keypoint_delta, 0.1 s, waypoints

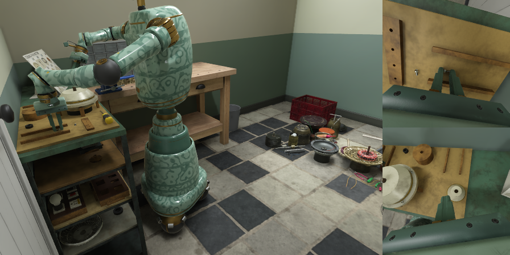R -692 249 1360, -34 82 -46, -81 0 59, 0. L -584 390 903, 0 100 0, -85 0 -53, 16. Base. Camera 1237, -2 42 91, 100 5 0

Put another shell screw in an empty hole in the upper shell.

R501500499499499501499499501 L501501499502500503495500498 B500500500
